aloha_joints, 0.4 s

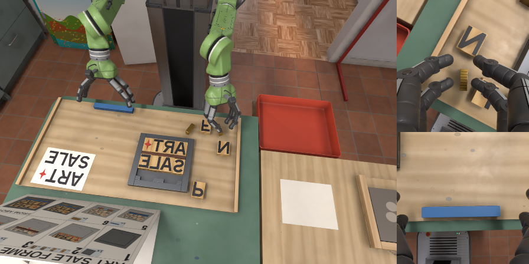R joints -5 -64 65 99 22 -83 118, 398 -181 77, 50 0 -87, 0 -100 0, 126, tips 18 -87 139, 18 87 138, -18 87 138, -18 -87 138. L joints -4 -59 76 82 12 -89 148, 436 233 77, 43 21 -88, 45 -89 1, 25, tips 18 21 147, 18 -20 147, -18 -21 146, -18 20 147. Torso joints 794. Base. Camera 834 180 751, -47 -3 -88, -12 99 3
[-0.068, -1.026, 1.326, 1.435, 0.204, -1.546, 2.578, 0.20, 0.018, 0.021, 0.147, 0.018, -0.020, 0.147, -0.018, -0.021, 0.146, -0.018, 0.020, 0.147, -0.081, -1.124, 1.137, 1.724, 0.376, -1.443, 2.066, 1.00, 0.018, -0.087, 0.139, 0.018, 0.087, 0.138, -0.018, 0.087, 0.138, -0.018, -0.087, 0.138, 0.794, 0.000, 0.000, 0.000]

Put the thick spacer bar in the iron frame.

[-0.068, -1.047, 1.359, 1.420, 0.202, -1.542, 2.577, 0.20, 0.018, 0.021, 0.147, 0.018, -0.021, 0.147, -0.018, -0.021, 0.147, -0.018, 0.021, 0.147, -0.115, -1.063, 1.059, 1.687, 0.320, -1.370, 2.088, 1.00, 0.018, -0.088, 0.139, 0.018, 0.087, 0.138, -0.018, 0.087, 0.138, -0.018, -0.087, 0.138, 0.791, 0.000, 0.000, 0.000]
